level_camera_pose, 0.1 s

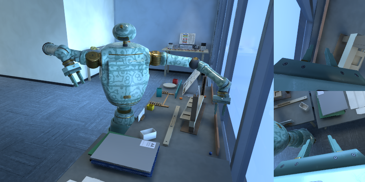R -349 362 1091, 45 88 -15, -33 1 -94, 56. L 587 590 1162, -10 96 -26, -94 -1 34, 38. Base. Camera 744, 1 35 94, 100 -2 0
R413590523545588485467501406056 L647648541490596474406499534038 B500500500

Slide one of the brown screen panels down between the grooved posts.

L646658539490596473406500534038
